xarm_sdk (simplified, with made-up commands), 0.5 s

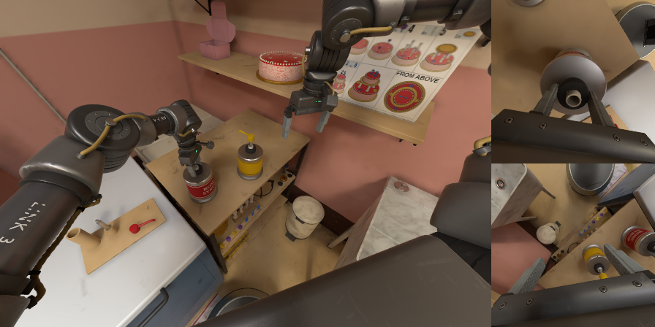R 482 -314 414, 0 0 -100, 0 100 0, 110. L 652 49 171, 0 0 -100, -90 43 0, 54. Camera 128 -23 712, 66 -20 -73, -29 -96 0
right.set_servo_cartesian([481.8, -314.3, 413.7, 180.0, 0.0, 180.0])
right.set_gripper_position(850)
left.set_servo_cartesian([652.0, 48.5, 170.9, -179.9, 0.0, -115.6])
left.set_gripper_position(416)

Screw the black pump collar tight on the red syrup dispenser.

right.set_servo_cartesian([481.0, -314.6, 413.6, 180.0, 0.0, 180.0])
left.set_servo_cartesian([651.5, 48.6, 171.1, -180.2, 0.0, -131.3])
left.set_gripper_position(338)
